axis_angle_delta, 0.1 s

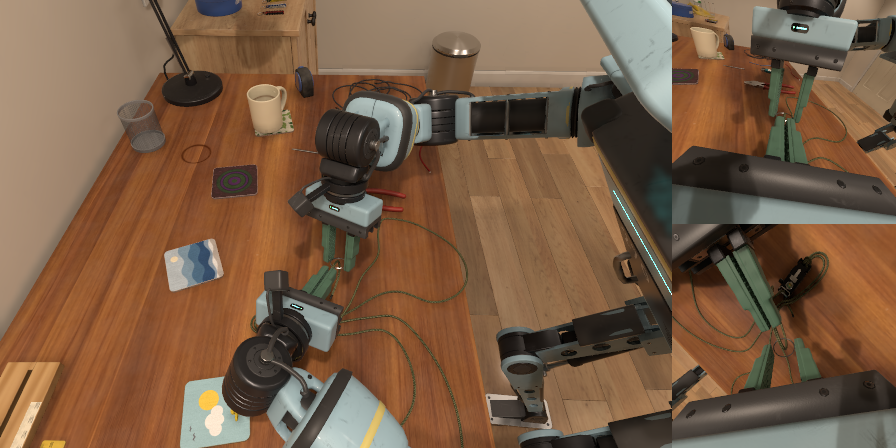R 561 -71 102, 5 28 -96, 85 -52 -11, 30. L 579 -28 112, -34 -89 -30, -93 36 0, 3. Camera 548 349 667, 3 -66 -75, -100 -4 -1

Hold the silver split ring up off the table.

right position: 0.0 -0.1 -1.1; rotation: -0.80 0.59 0.10 7.3; gripper: 2.7
left position: -0.5 -0.9 -1.9; rotation: 0.92 -0.39 -0.03 1.8; gripper: 0.5
